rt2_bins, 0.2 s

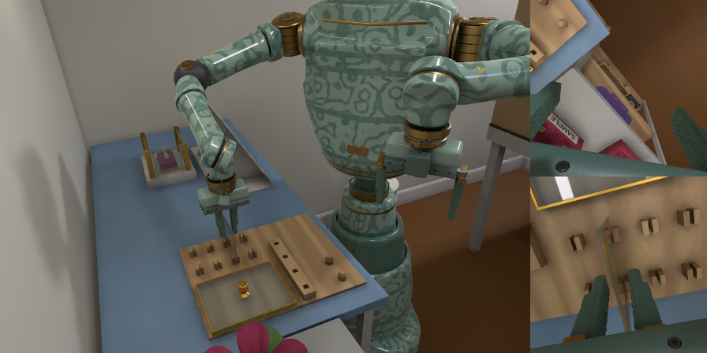R 495 -210 84, 1 1 -100, 77 -63 0, 21. L 499 209 275, 0 0 -100, 0 100 0, 110. Base. Camera 1140 288 685, -75 -44 -49, -48 88 -6

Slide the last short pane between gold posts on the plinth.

0 128 128 127 128 128 128 255 128 128 128 128 128 128 0 128 128 128
